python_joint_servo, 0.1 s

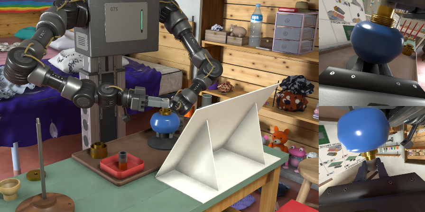R joints 59 48 -98 108 18 -2 -118, 564 -98 164, 54 83 -12, -84 55 0, 26. L joints 47 14 -105 83 37 -19 -127, 563 -94 42, 69 -71 -14, -71 -70 0, 36. Torso joints 715. Camera 1628 -883 592, -77 55 -32, 58 82 2
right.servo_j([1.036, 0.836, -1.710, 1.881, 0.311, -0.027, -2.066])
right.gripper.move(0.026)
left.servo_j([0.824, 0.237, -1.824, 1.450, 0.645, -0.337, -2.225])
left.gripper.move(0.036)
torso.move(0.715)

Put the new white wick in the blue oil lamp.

right.servo_j([1.034, 0.836, -1.709, 1.878, 0.312, -0.025, -2.066])
right.gripper.move(0.048)
left.servo_j([0.833, 0.240, -1.822, 1.460, 0.623, -0.355, -2.214])
left.gripper.move(0.022)
